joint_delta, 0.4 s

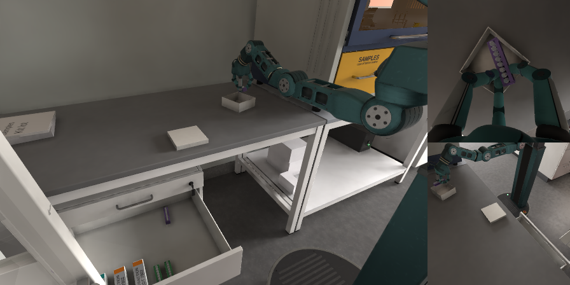R joints -3 82 36 5 -70 155, 780 24 950, 20 -18 -96, -90 -42 -11, 12, tips 0 -7 151, 25 14 152, -6 3 150. Torso joints 456. Camera -228 656 1338, 77 -36 -52, -43 -90 0

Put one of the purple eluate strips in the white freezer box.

R501448545504523491488t500506497i492495497m507496496
